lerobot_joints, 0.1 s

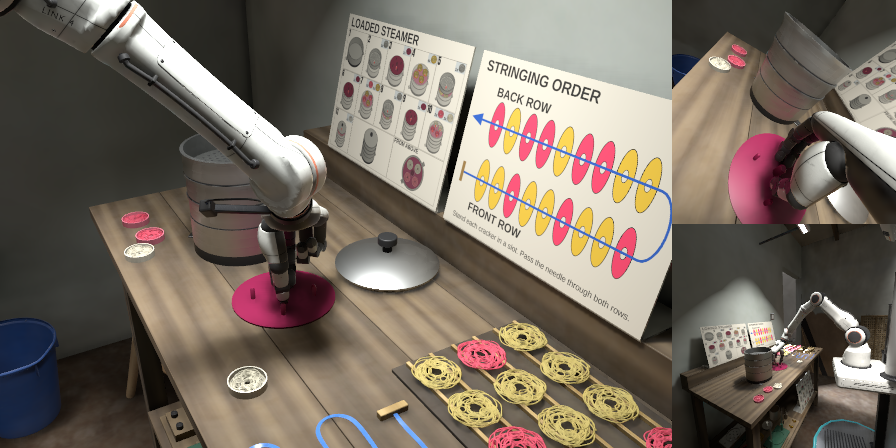R joints 27 41 96 36 57 -131, 637 -139 29, 0 0 -100, 61 79 0, 27, tips 21 42 176, 33 91 178, 9 91 178, -14 57 94, -30 55 84. Torso joints 527. Base. Camera 97 -898 613, 59 67 -45, 75 -66 -1
{"j1.pos": 26.6, "j2.pos": 40.5, "j3.pos": 95.7, "j4.pos": 36.5, "j5.pos": 56.7, "j6.pos": -131.0, "grip.pos": 20, "thumb_x.pos": 21.4, "thumb_y.pos": 42.3, "thumb_z.pos": 176.5, "index_x.pos": 33.2, "index_y.pos": 90.7, "index_z.pos": 178.5, "middle_x.pos": 9.1, "middle_y.pos": 90.8, "middle_z.pos": 178.0, "ring_x.pos": -13.9, "ring_y.pos": 56.8, "ring_z.pos": 93.8, "little_x.pos": -30.1, "little_y.pos": 55.1, "little_z.pos": 84.5, "t1.pos": 526.9, "forward.pos": 0.0, "left.pos": 0.0, "turn_left.pos": 0.0}

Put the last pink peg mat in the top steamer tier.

{"j1.pos": 26.6, "j2.pos": 40.5, "j3.pos": 95.8, "j4.pos": 36.6, "j5.pos": 56.6, "j6.pos": -131.1, "grip.pos": 17, "thumb_x.pos": 21.4, "thumb_y.pos": 44.3, "thumb_z.pos": 176.5, "index_x.pos": 33.2, "index_y.pos": 86.7, "index_z.pos": 178.5, "middle_x.pos": 9.1, "middle_y.pos": 87.8, "middle_z.pos": 178.0, "ring_x.pos": -13.9, "ring_y.pos": 56.9, "ring_z.pos": 93.5, "little_x.pos": -29.7, "little_y.pos": 55.0, "little_z.pos": 84.6, "t1.pos": 527.0, "forward.pos": 0.1, "left.pos": 0.2, "turn_left.pos": 0.0}
